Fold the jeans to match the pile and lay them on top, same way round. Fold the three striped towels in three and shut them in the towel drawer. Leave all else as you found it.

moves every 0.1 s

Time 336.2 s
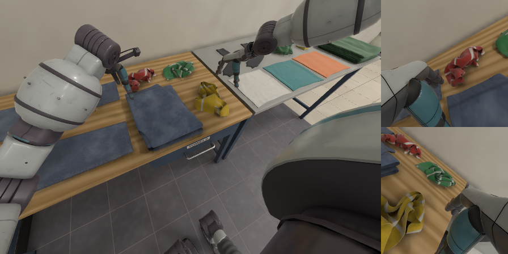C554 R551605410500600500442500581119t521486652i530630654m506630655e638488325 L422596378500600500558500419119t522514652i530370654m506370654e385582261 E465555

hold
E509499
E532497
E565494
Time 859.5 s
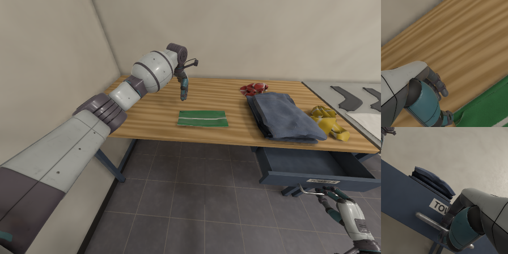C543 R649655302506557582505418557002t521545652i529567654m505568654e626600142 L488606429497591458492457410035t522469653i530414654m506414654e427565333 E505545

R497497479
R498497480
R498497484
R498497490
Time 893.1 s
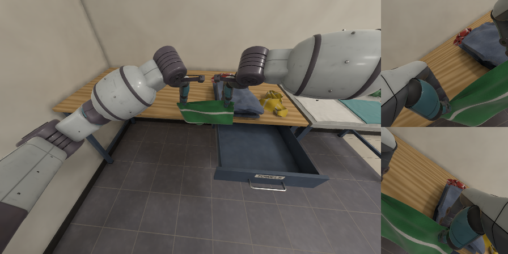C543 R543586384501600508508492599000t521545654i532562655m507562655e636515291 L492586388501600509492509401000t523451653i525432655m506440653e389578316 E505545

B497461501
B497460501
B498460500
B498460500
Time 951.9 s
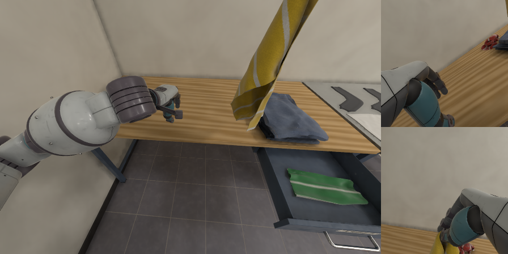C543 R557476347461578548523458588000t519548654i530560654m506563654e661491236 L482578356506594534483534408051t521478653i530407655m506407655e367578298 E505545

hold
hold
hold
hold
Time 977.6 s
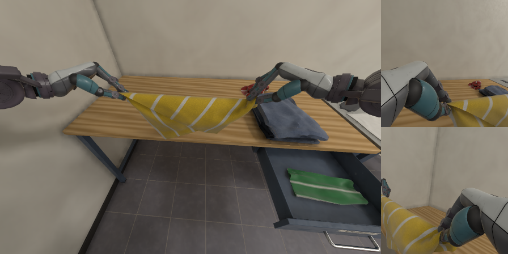C543 R551553342438575523470450581000t518548654i530560654m506563654e670527225 L440553351572567518490535407000t518454654i530438655m505440654e328516228 E505545

hold
hold
hold
hold
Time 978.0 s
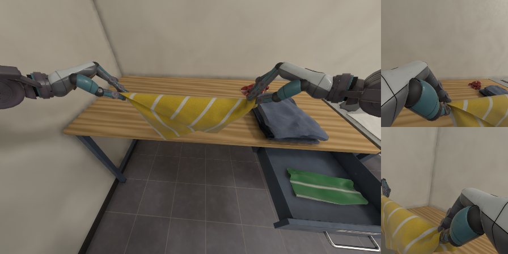C543 R551553342438575523470450581000t518548654i530560654m506563654e670527225 L440553351572567518490535407000t518454654i530438655m505440654e328516228 E505545

hold
hold
hold
hold
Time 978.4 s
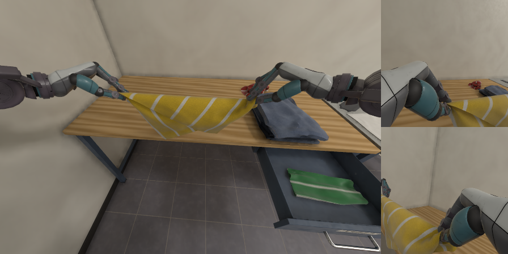C543 R551553342438575523470450581000t518548654i530560654m506563654e670527225 L440553351572567518490535407000t518453654i530438655m505440654e328516228 E505545

hold
R499509500500500499500 L499507499
R498519499 L498516498500500501500
R497529498499500498500 L497526497
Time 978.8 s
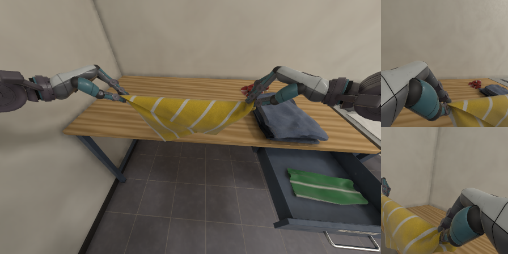C543 R551556342438575523470450581000t518548654i530560654m506563654e670527226 L440555351572567518490535407000t518453654i530438655m505440654e328515228 E505545

R496536497499500497500 L496532496
R495538497 L496535496499500501500
R495538497499499498500 L497534497
R496536498499499497500 L498532498
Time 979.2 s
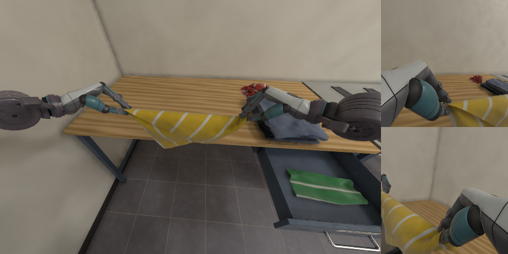C543 R549572341441577522468452582000t518548654i530560654m506563654e670529228 L438570349571568517490535407000t518453654i530438655m505440654e328516229 E505545

R497534499499500497500 L498531499500500501500
R497530499499500497500 L498528499
R497527500500500497500e499503505 L499525499499500501500e497523502
R498523500500500497500 L500523500
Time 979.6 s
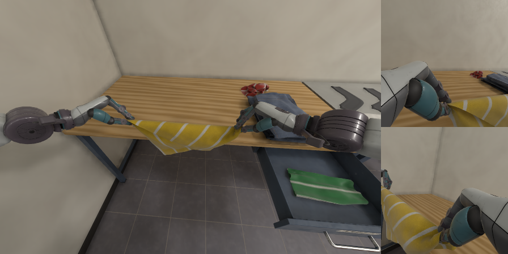C543 R548586340444580521466454582000t518548654i530560654m506563654e669531232 L437582348571569516489534407000t518453654i530439655m505440654e327522231 E505545

R498519500499500497500 L500520500500500501500
R498515500499500497500 L499518500500499502500
R499513500499500498500 L500515501
R500509501 L502512505500499501500
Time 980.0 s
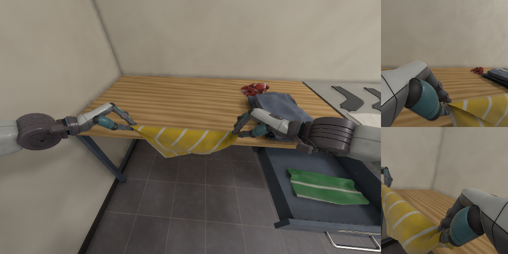C543 R547592340447582520464456582000t518548654i530560654m506564654e669533235 L437590349570570516488533406000t518453654i530439655m505440654e327529232 E505545

R500507503500500499500 L503511510499499502500
R500506506500500498500 L504511517
R501506508 L505510523499499502500
R501505510499501499500 L506508528
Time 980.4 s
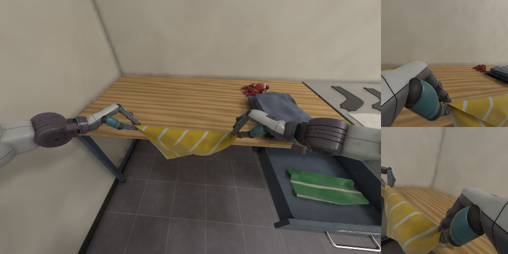C543 R547595342448583520463457583000t518548654i530560654m506564654e668533237 L439595355568572516488532406000t518453654i530439655m505440654e328538237 E505545

R501505510 L507506532500499501500
R501504511 L508507534499499501500e509531527
R501503512500500499500 L508507536499499502500e511529529
R500503512500500498500 L509506538
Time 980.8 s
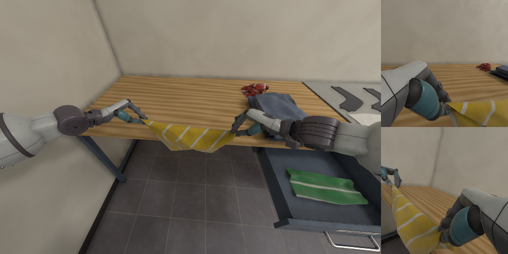C543 R548598347449584520463458583000t518548654i530560654m506564654e667533242 L443598370567573515489530405000t518453654i530439655m505440654e331552249 E505545

R501504512 L509508537500499502500
R501503512500501499500 L508507535500499502500
R501503511 L508506533
R501503509499501499500 L508507531499499501500
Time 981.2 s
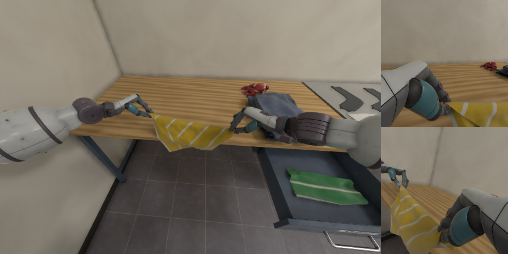C543 R548599352451585520463459584000t518548654i530560654m506564654e666532246 L446601385565574515488529405000t518453654i530439654m505440654e338564261 E505545

R501503509 L508507529
R501503509500501499500 L507508528500499501500
R501504509500501499500 L507508528
R501503508500502499500 L508507528500499501500e516511522
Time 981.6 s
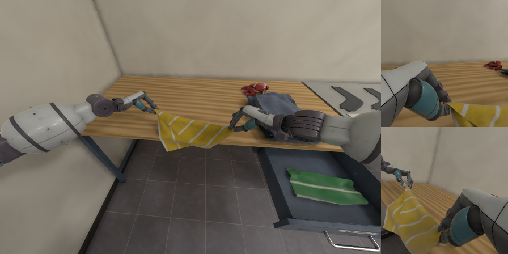C543 R548600355452585520464460584000t518548654i530560654m506564654e665532250 L449604395565575514488528405000t518453654i530439654m505440654e344571271 E505545

R501503508 L508507528500498501500e516509522
R501503509500501499500 L508506528
R500503509499501499500 L509508527500499501500
R500503509 L509507528
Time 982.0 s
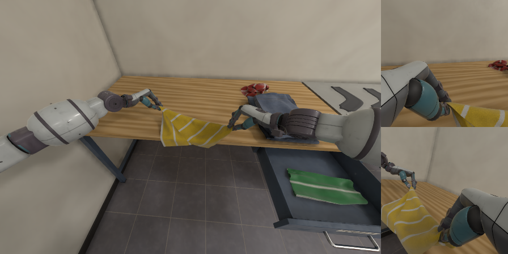C543 R549602360453586520465461585000t518548654i530560654m506564654e664533253 L453608409564576515489527404000t518453654i530439654m505440654e352576281 E505545

R501503508500501499500 L508507528500499501500
R501503508500502499500 L508507528
R501502508 L509506528500499501500
R501503509500501499500 L510507528499499501500
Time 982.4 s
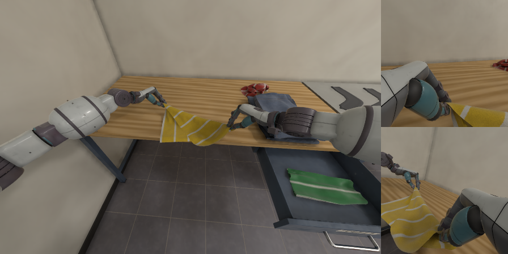C543 R549604363455587521466462586000t518548654i530560654m506564654e663533255 L457611421563576514489527404000t518453654i530439654m505440654e360580290 E505545

R500502509500501499500 L509506528e520503521
R500502507 L507505522
R501501504500501499500 L505503516
R501499502 L502501508
